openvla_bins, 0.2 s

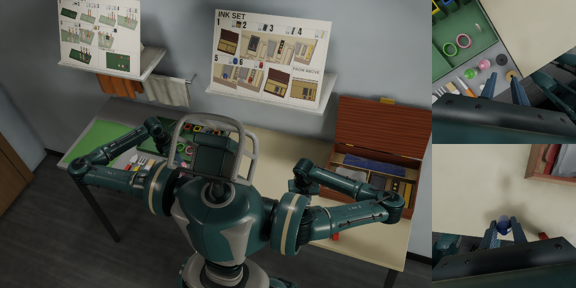R 336 221 1652, 15 64 75, 99 -7 -14, 29. L -153 54 1764, 39 57 72, 36 63 -69, 31. Base. Camera 1512, -15 -65 -75

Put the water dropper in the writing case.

147 123 121 129 132 132 55 128 128 128 128 128 128 71 128 128 128
